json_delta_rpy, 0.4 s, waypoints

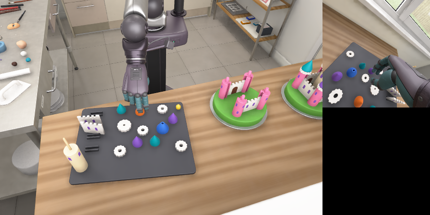R 646 -69 136, 1 1 -100, 100 -9 1, 15, tips 15 32 124, 24 61 126, 6 62 126, -10 40 66, -21 39 60. Camera 1131 -51 678, -65 5 -76, 9 100 -1

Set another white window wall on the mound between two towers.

{"arm": {"position": {"x": 8.8, "y": -180.4, "z": -39.5}, "rotation": {"roll": -0.1, "pitch": 0.8, "yaw": -9.0}, "thumb": {"thumb_x": -0.1, "thumb_y": -0.4, "thumb_z": 0.0}, "index": {"index_x": 0.0, "index_y": 0.5, "index_z": 0.0}, "middle": {"middle_x": 0.5, "middle_y": 0.8, "middle_z": 0.0}, "ring": {"ring_x": 0.0, "ring_y": 0.1, "ring_z": 0.0}, "little": {"little_x": 0.2, "little_y": -0.1, "little_z": 0.1}}}
